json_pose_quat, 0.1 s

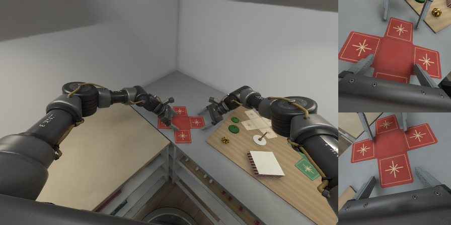R 654 -113 816, -11 66 -74, 99 17 0, 108. L 630 42 817, 11 -66 -74, -99 -17 0, 110. Base. Camera 127 11 1420, 68 10 -73, 14 -99 0
{"right": {"position": [0.654, -0.113, 0.816], "rotation": [0.276, -0.601, -0.712, -0.233], "gripper": 0.108}, "left": {"position": [0.630, 0.042, 0.817], "rotation": [0.233, 0.712, -0.602, 0.277], "gripper": 0.110}, "base": [0.000, 0.000, 0.000]}

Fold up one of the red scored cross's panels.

{"right": {"position": [0.655, -0.113, 0.812], "rotation": [0.276, -0.604, -0.712, -0.228], "gripper": 0.078}, "left": {"position": [0.630, 0.043, 0.812], "rotation": [0.232, 0.714, -0.602, 0.274]}}
